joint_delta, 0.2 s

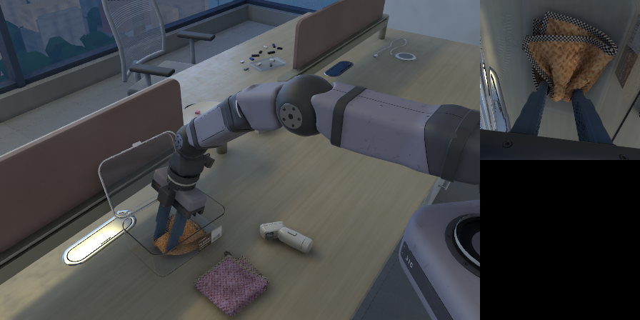R joints 47 83 46 21 42 -100, 518 -396 33, 30 4 -95, -60 79 -15, 38. Torso joints 895. Camera 438 323 758, -11 -81 -58, -99 14 0

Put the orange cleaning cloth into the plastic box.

R499502500502496498502
